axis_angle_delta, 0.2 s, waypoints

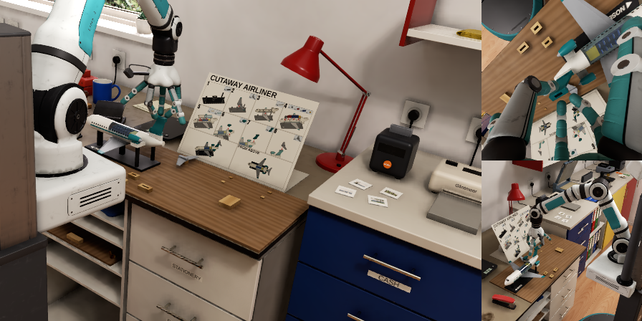R 558 199 195, -1 0 -100, 100 8 -1, 27, tips 0 -21 146, 112 -36 130, 13 18 147, -13 17 146, -112 -36 130. Base. Camera -449 -786 661, 77 51 -39, 60 -79 13

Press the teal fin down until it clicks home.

position: 0.0 0.0 0.4; rotation: 0.12 -0.76 0.64 0.7; gripper: 2.7; thumb: 0.0 0.0 0.0; index: 0.1 0.0 0.0; middle: 0.0 0.0 -0.1; ring: 0.0 0.0 0.0; little: -0.1 0.0 -0.1
base: 0.0 0.0 0.0
